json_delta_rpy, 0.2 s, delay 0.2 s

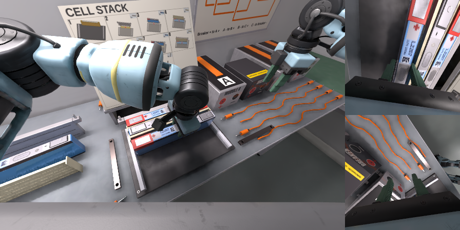R 565 -362 187, 1 0 -100, -100 7 -1, 50. L 431 -20 93, 18 10 -98, 89 41 21, 38. Base. Head 0 50. Camera 184 0 461, 64 0 -77, 0 -100 0

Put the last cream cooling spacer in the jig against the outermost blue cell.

{"left": {"position": {"x": -1.0, "y": 22.1, "z": 24.2}, "rotation": {"roll": -0.2, "pitch": 0.1, "yaw": 0.0}, "grip": 0.26}}
